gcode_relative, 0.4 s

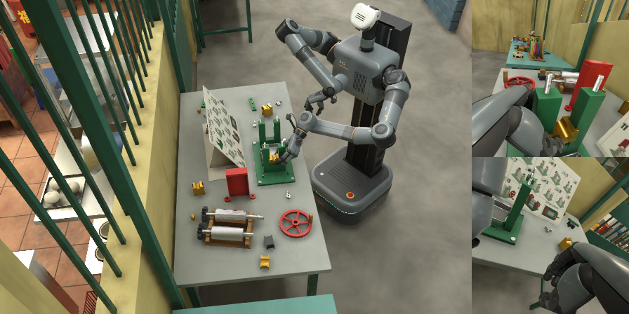R 319 -64 118, 1 0 -100, 53 -85 0, 19, tips 17 29 123, 25 64 125, 6 64 124, -14 64 121. L 652 29 104, 61 -41 -68, -58 -82 -3, 28, tips 18 -24 124, 26 -69 125, 6 -69 124, -14 -43 56. Base. Camera 1537 1029 1547, -37 -57 -73, -78 62 -9

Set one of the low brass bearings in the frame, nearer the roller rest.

T1 G91 G1 X0.0 Y0.0 Z0.0 A0.0 B0.0 C0.0 S19.0
T2 G91 G1 X0.0 Y0.1 Z-19.7 A0.0 B0.0 C0.0 S13.4
